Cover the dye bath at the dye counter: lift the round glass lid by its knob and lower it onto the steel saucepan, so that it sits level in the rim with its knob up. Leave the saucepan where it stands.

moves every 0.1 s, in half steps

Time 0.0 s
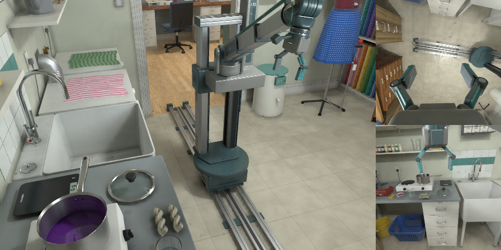C531 R584593496484598493454499589096e589548523

hold
B502500497
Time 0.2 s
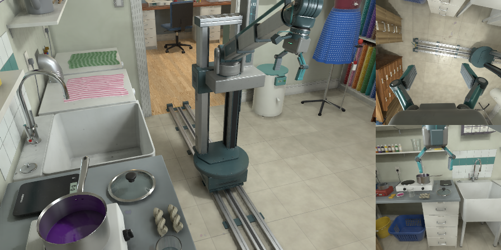C531 R584593496484598493454499589096e590548523

B508500491
B517500482
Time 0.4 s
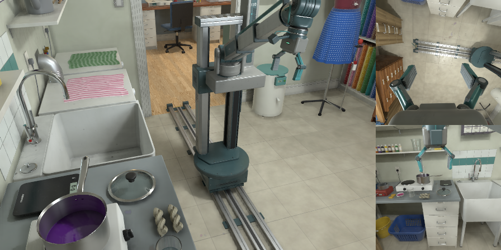C531 R580592494484598493455499589096e588548521

B526500472
B535500463
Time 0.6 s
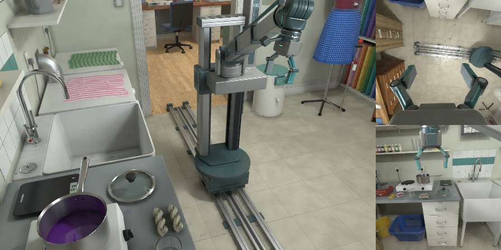C531 R574592489484598493458499591096e581548515

B542502455
B549504449
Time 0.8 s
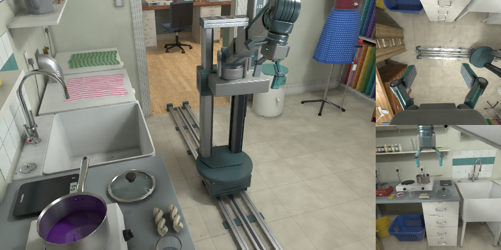C531 R557593478483598495466499594096e570548506

B555506443
B560509438
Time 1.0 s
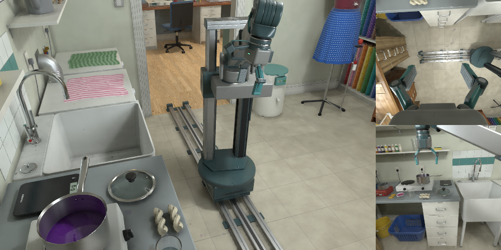C531 R545592470483598496473499596096e556547494

B563512434
B565516431
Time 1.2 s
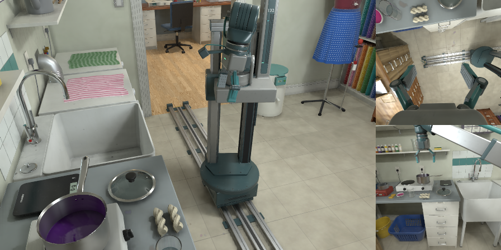C531 R522593457483599498485499599096e540548483

B565520430
B564523430
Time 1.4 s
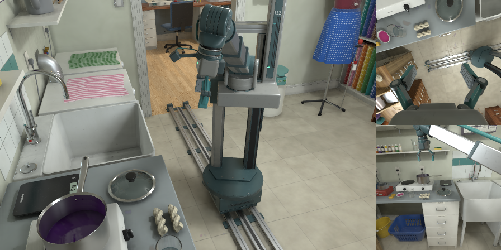C531 R502593449483599500496499600096e523547473

B562526431
B557529433
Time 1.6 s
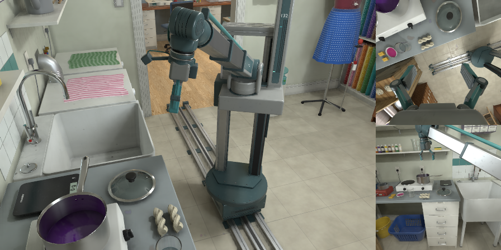C531 R484593444483599502507499600096e506547465

B552530437
B547529443
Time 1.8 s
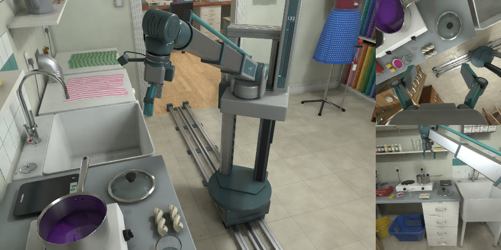C531 R473593442483599503514499599096e492548460

B540527449
B533525455
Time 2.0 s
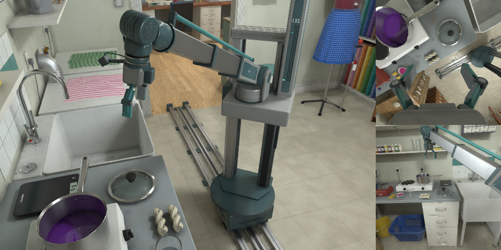C531 R457593440484599505523499597096e481547457

B526522463
B519517471
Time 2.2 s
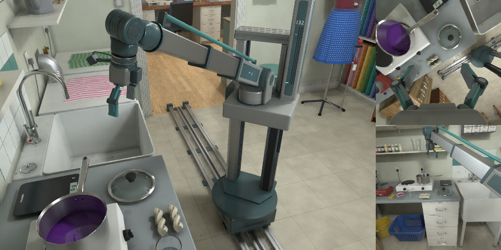C531 R450593441484599506529499596096e473547456

B513512480
B507506490
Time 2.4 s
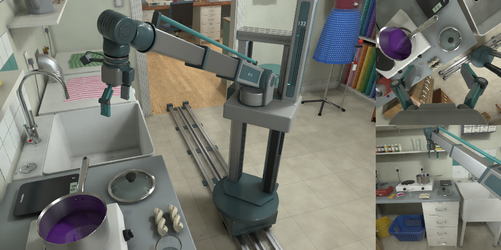C531 R446593442484599506531499595096e469548456

hold
hold
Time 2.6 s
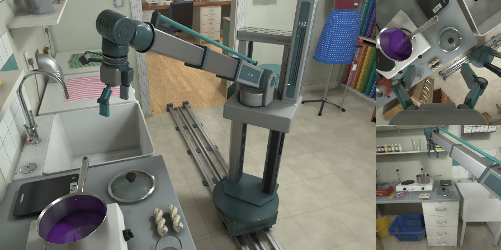C531 R446593442484598506531499595096e468548456

hold
hold
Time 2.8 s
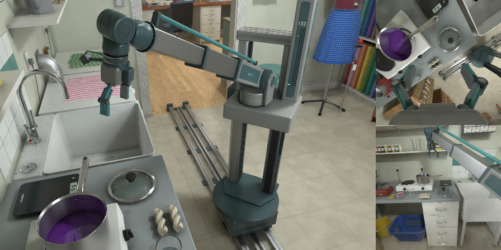C531 R446593442484598506531499595096e469548456

hold
hold
hold
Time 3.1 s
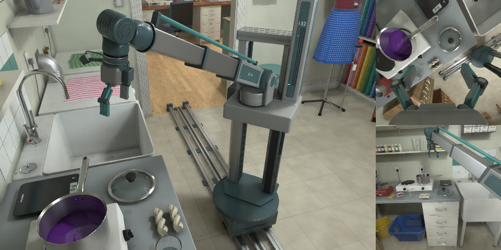C531 R446593442484598506531499595096e469548456

R504514513500494504500
R510532530499488511500
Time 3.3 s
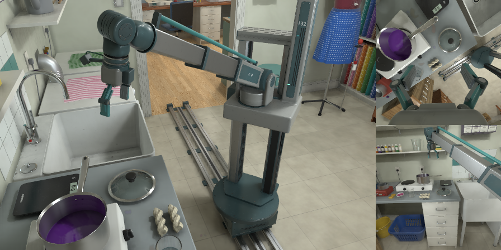C531 R446594443482598506530500596096e469548457

R516554548499478520500
R518570561498472526500
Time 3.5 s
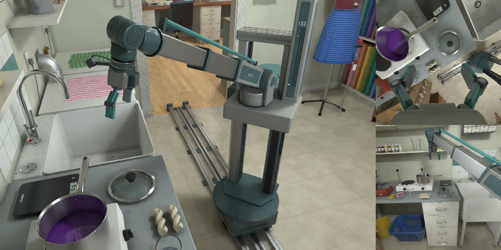C531 R447597445478598505525501597096e473552461

R518586565499468529500
R517594567498466530500
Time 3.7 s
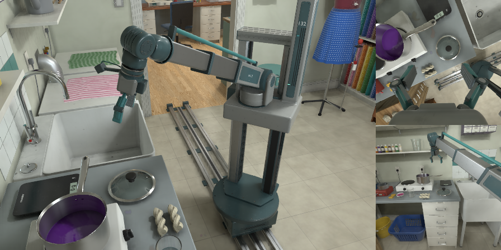C531 R448604451470595502516503599096e479560468

R515600564497464532500
R514604561497464532500
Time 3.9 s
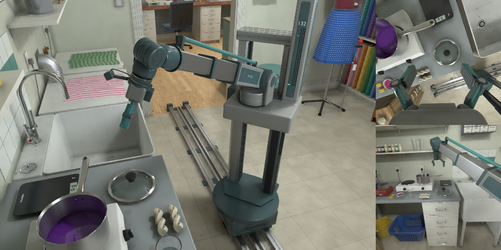C531 R450614458460591496503505600096e485569476

R512608556497464532500
R509610549497464532500
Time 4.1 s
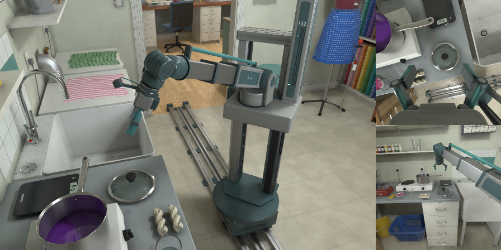C531 R451624462452587491492506599096e491580484

R506612541497464532500
R504614536497464532500
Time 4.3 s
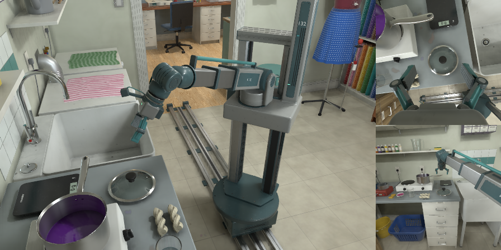C531 R451633466445582485481505598096e496591492

R501616530497464532500
R498616526498466530500
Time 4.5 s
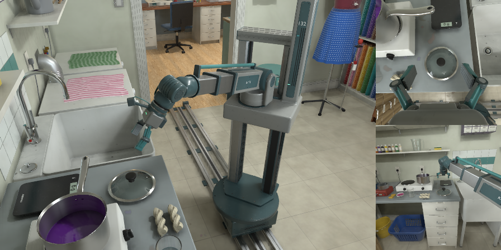C531 R451643468440577478470504595096e500603498

R497608519498470526500
R497596514498476521500
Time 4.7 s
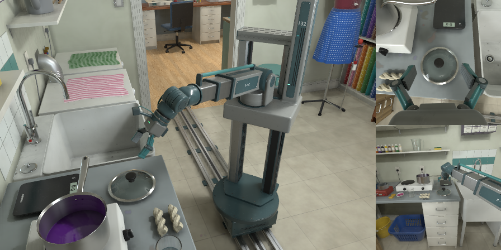C531 R451652470436572473462501592096e502613504

R495578509
R497558505
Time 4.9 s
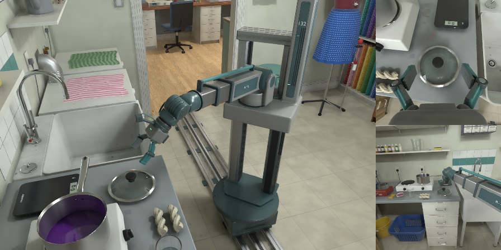C531 R451658470435570470458500591096e503621507

R496534503
R499516502
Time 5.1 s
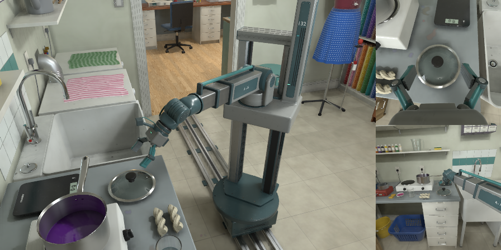C531 R450662471435569469458500591096e503625507

hold
hold
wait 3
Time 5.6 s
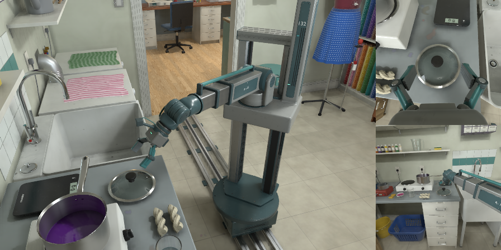C531 R450662471435569469458500591096e503625507

R492516494
R483534489
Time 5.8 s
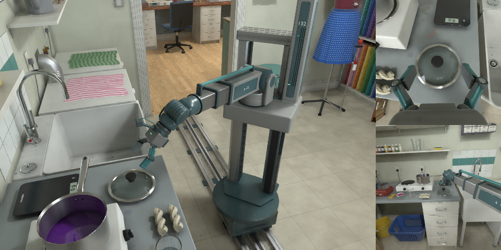C531 R450663470435569469458500591096e503625507

R473552482
R468562479
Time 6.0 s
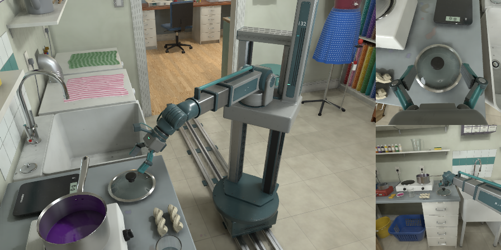C531 R447668469435569470458500591096e501629506

R468562479
R472556481
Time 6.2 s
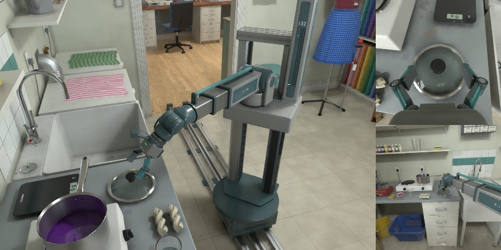C531 R445673467435569470458500591096e498633504

R480542487502500501500
R487530491
